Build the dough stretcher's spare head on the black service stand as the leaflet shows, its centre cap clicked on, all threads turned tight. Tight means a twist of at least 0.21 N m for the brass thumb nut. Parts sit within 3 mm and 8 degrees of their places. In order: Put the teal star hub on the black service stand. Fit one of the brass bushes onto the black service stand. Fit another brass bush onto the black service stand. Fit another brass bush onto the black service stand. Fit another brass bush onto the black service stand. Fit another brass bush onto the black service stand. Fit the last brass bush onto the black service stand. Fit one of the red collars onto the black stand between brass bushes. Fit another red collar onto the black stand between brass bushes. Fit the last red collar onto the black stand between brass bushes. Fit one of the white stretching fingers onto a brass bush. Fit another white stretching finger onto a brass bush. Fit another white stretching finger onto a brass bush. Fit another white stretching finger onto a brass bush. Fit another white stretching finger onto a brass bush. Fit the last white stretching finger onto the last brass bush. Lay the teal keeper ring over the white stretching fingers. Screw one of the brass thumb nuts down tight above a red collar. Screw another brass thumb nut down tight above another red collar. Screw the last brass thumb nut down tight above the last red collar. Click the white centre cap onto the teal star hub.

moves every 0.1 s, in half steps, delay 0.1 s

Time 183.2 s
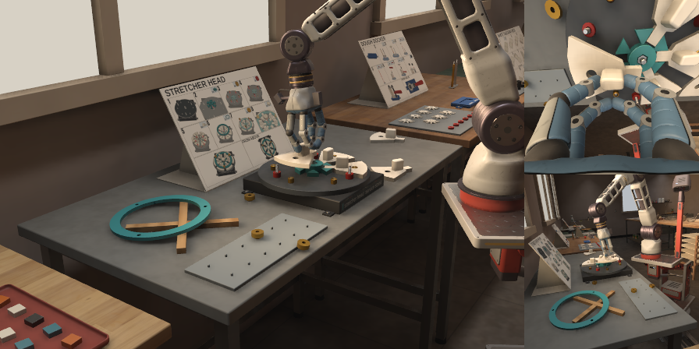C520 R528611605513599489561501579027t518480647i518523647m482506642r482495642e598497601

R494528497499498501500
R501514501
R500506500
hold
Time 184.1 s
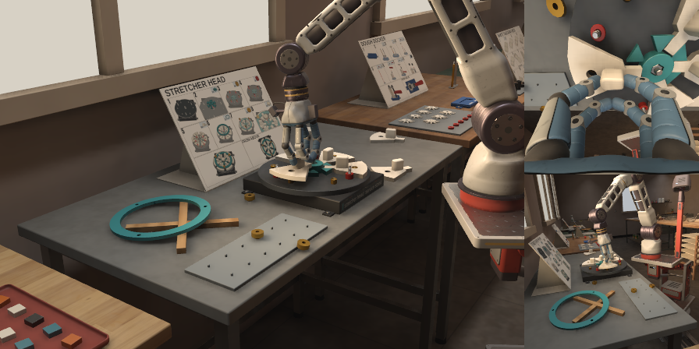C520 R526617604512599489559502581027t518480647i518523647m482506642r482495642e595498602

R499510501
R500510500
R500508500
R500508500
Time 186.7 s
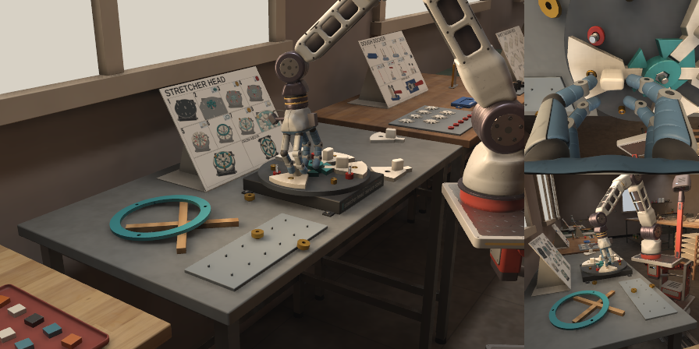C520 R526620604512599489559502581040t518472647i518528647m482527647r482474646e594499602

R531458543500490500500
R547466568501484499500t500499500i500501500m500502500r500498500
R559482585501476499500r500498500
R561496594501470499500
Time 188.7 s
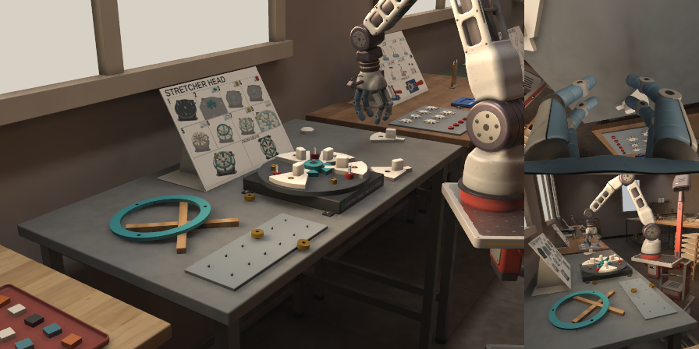C520 R589613702513599510434501575042t518471647i518529647m482529647r482471647e623495632

R564502597503464500500
R560506592503468500500
R557508584503472497500
R546514570503476497500
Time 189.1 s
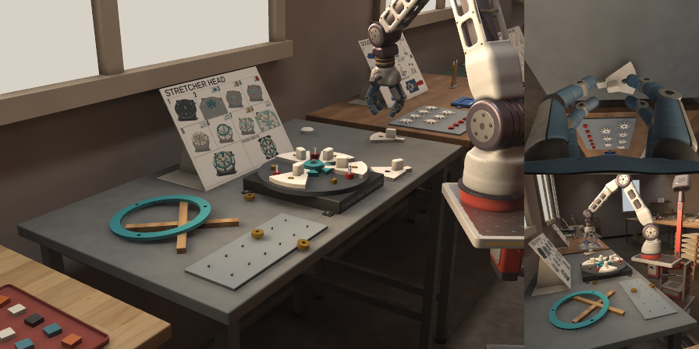C520 R602614723509599514416500555042t518471647i518529647m482529647r482471647e627499642

R535524553503482500500
R522528534501490501500
R510528516500496500500
R501520504501498499500
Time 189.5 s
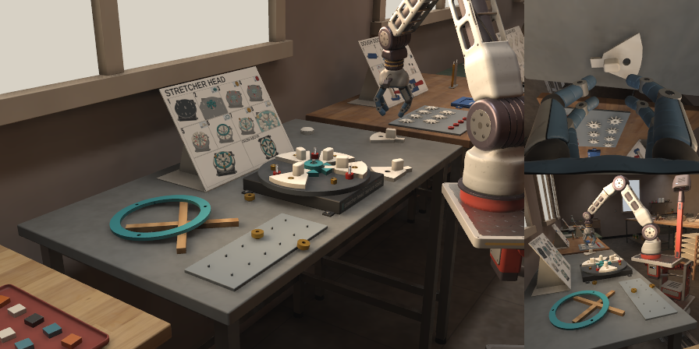C520 R609619733508599515411500545042t518471647i518529647m482529647r482471647e628502650

R500510500
hold
hold
hold
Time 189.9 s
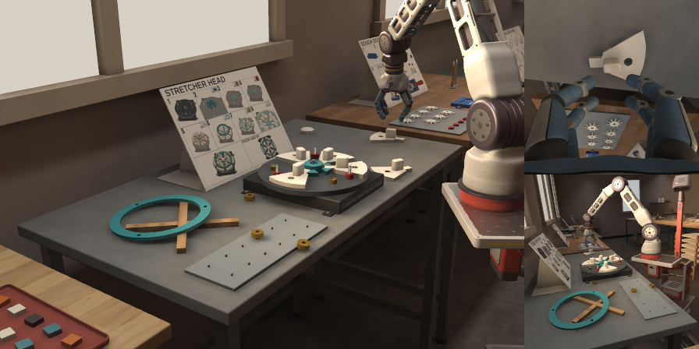C520 R609621733508598516410500544042t518471647i518529647m482529647r482471647e628503650

R500512500
R499526501
R499536501
R499538499
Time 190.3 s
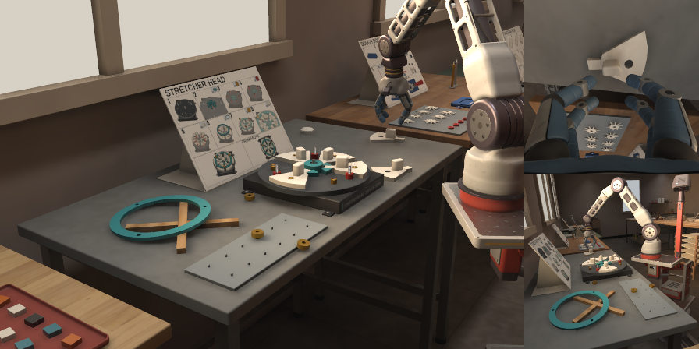C520 R609626733508598516410500545042t518471647i518529647m482529647r482471647e627504653

R500534500
R500528500
R500522500
R500516500
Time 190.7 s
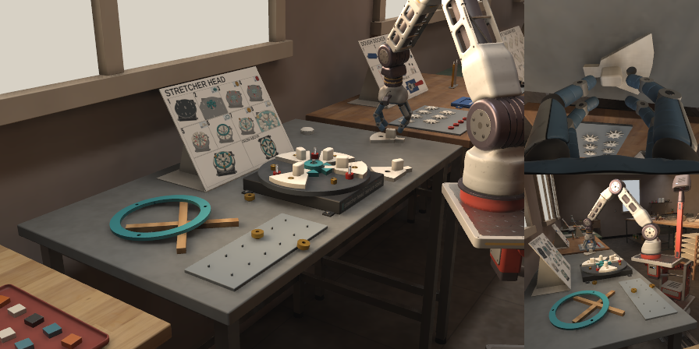C520 R609633733508598516410500544042t518471647i518529647m482529647r482471647e626507656

R500508500
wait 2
Rt500502500i500498500m500498500r500502500
Rt500506500i500495500m500495500r500505500
Rt500509500i500492500m500492500r500508500
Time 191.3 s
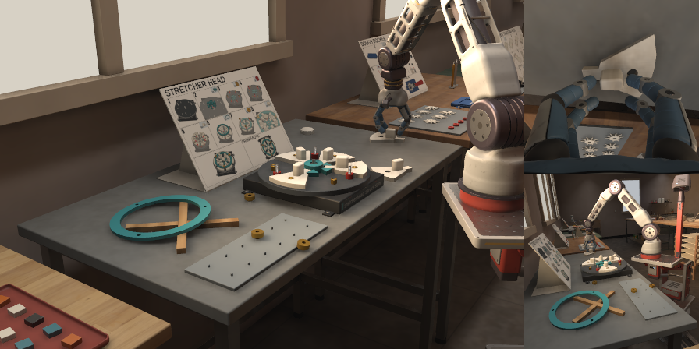C520 R609634733508598516410500544040t518472647i518528647m482528647r482472647e626507656

Rt500510500i500490500m500490500r500510500
Rt500505500i500499500m500495500r500505500
Rt500500499m500495500r500505500
Rt500507498i500490497m500494498r500506498
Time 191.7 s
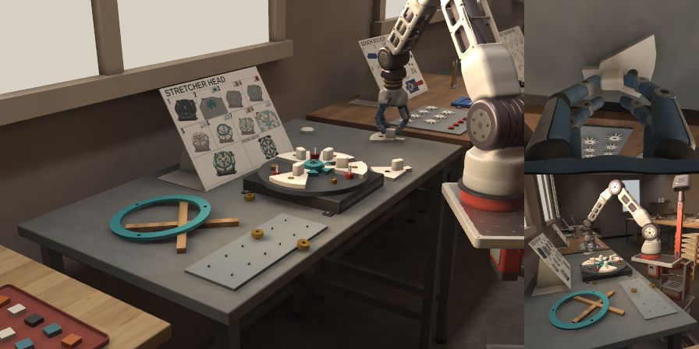C520 R609634733508598516410500544030t518478648i518525647m482519647r482481647e626507656

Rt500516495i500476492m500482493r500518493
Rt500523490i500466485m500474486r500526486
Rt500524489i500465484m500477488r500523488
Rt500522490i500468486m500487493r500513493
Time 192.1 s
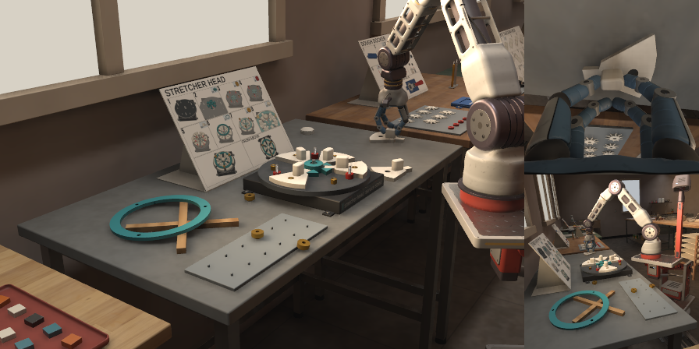C520 R609634733508598516410500544027t518480647i518523647m482505641r482495641e626507656

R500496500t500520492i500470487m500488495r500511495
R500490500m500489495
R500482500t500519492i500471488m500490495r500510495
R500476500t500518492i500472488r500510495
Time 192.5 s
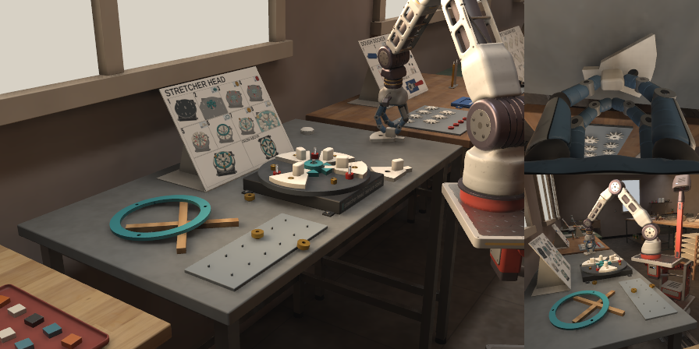C520 R609632733508598516410500544027t518480647i518523647m482505642r482494642e626506655

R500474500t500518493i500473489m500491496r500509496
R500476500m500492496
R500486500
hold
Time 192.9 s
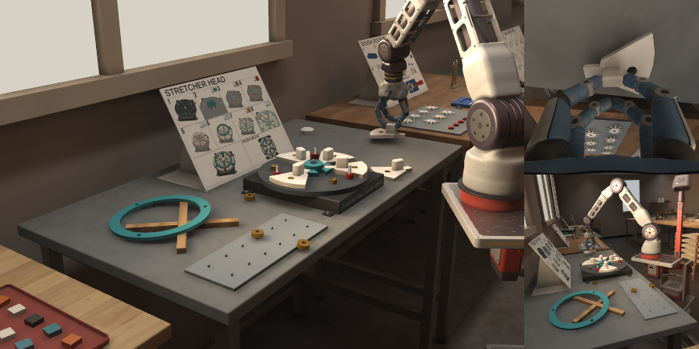C520 R609627733508598516410500545027t518480647i518523647m482506642r482494642e627505653

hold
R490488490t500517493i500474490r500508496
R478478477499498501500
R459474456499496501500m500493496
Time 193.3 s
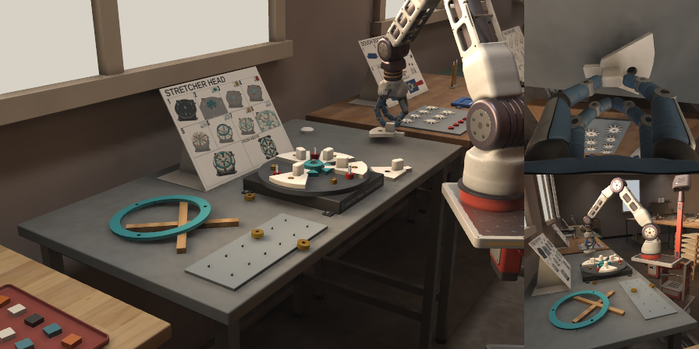C520 R606625730508598516410500544027t518480647i518523647m482506642r482494642e626503650

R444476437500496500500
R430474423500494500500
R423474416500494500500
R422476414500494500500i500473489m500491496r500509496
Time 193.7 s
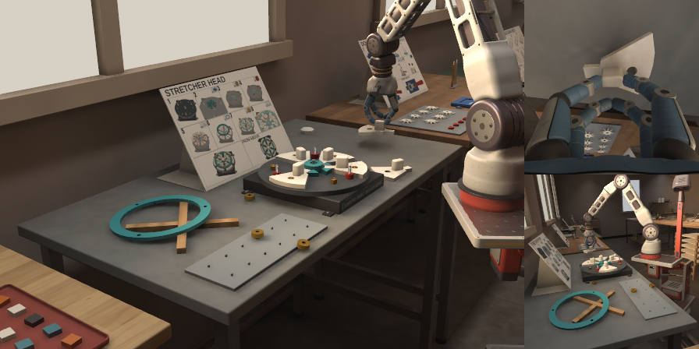C520 R592619714507598517408500540027t518480647i518523647m482506642r482494642e622498638

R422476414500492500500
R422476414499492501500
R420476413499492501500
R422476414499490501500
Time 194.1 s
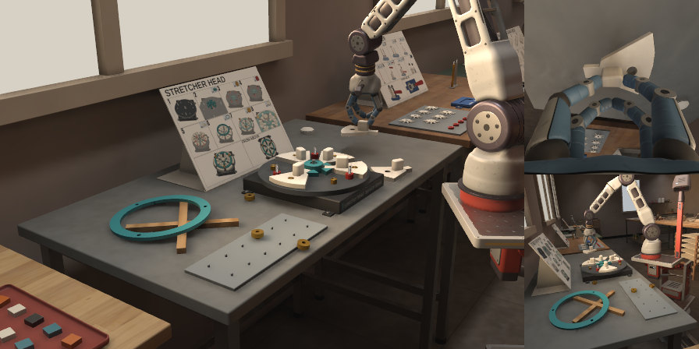C520 R575614695507598518406500535027t518480647i518523647m482506642r482494642e619494626

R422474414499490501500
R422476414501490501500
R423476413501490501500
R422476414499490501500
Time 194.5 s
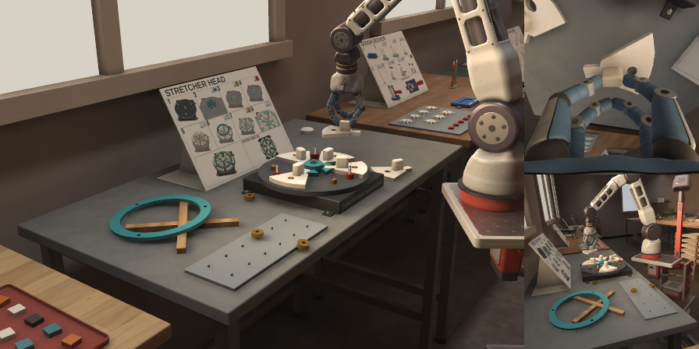C520 R560609678505598519404499528027t518480647i518523647m482506642r482494642e617492619

R420474416499492501500
R422476414499492501500
R422474414499490501500
R422476414499490501500
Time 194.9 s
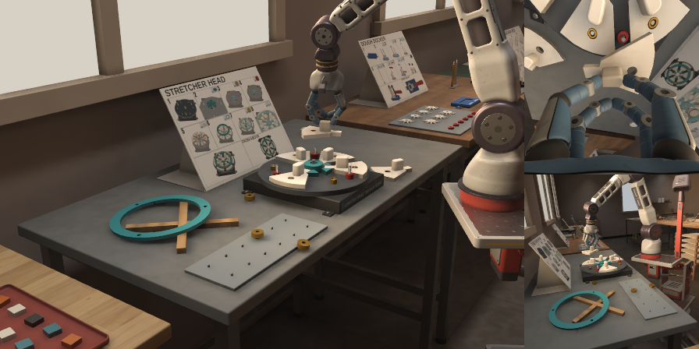C520 R541603657503598520402499521027t518480647i518523647m482506642r482494642e613492610

R420476413500492500500
R420478413500492500500
R423488416499492501500
R431512427499494501500
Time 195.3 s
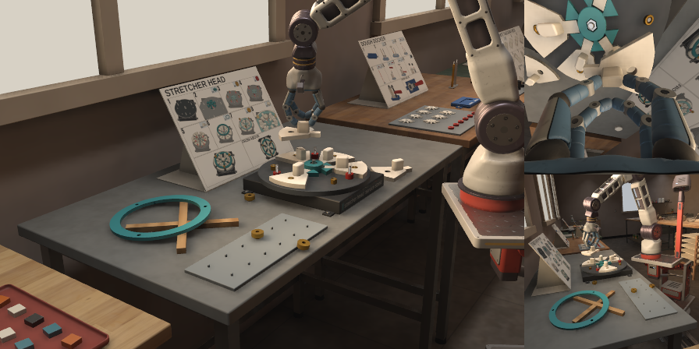C520 R524599637502598521401499515027t518480647i518523647m482506642r482494642e605494605

R443534439499494501500
R464550463
R485554484500498500500
R496546496500498500500
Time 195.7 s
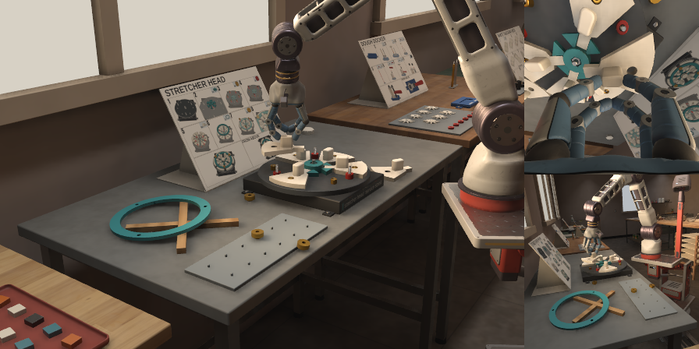C520 R516607628502598521401499512027t518480647i518523647m482506642r482494642e597497603

R501532499
R501516501
hold
hold
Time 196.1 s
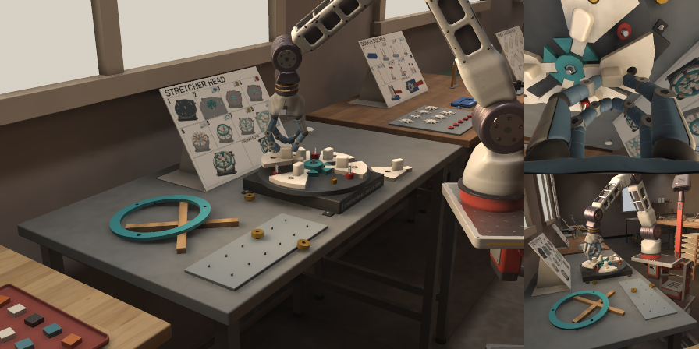C520 R516613628502598521401499511027t518480647i518523647m482506642r482494642e594499603

hold
R501502499
R501506499501500501500
R500510497
R500512500
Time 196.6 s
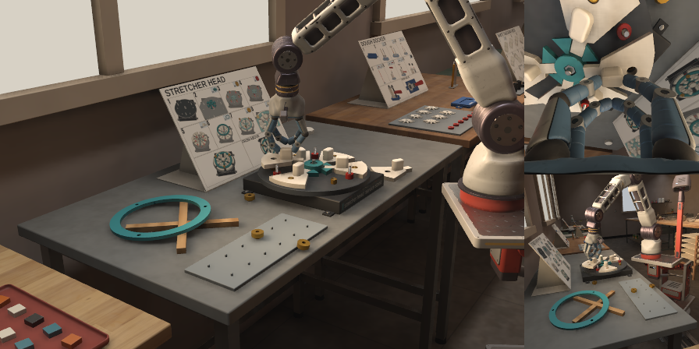C520 R516614628501598521401499511027t518480647i518523647m482506642r482494642e593499603

R500512500
R500510500
R500510500
R500510500
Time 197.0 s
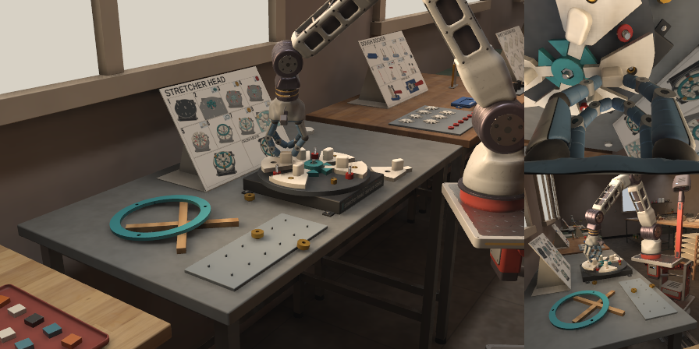C520 R516617628501598521401499511027t518480647i518523647m482506642r482494642e592500603

R500510500
R500510500
R500508500
hold
